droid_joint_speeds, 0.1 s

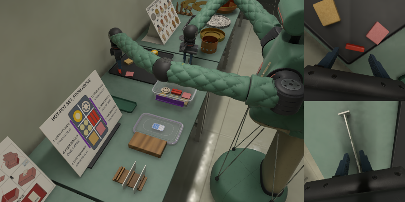R joints 118 61 -124 133 -87 74 -18, 563 -270 904, 0 0 -100, 100 -7 0, 28. L joints 91 -3 -96 42 -86 86 -106, 998 -152 888, -1 0 -100, -49 87 1, 80. Torso joints 582. Base. Camera 408 1195 1863, 19 -72 -67, -97 -26 0

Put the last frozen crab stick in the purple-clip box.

[0.00, 0.00, 0.00, 0.00, 0.00, 0.00, -0.01, 0.75, -0.09, -0.01, -0.03, -0.04, -0.04, -0.08, -0.02, 0.27, -0.001, 0.000, 0.000, 0.00]
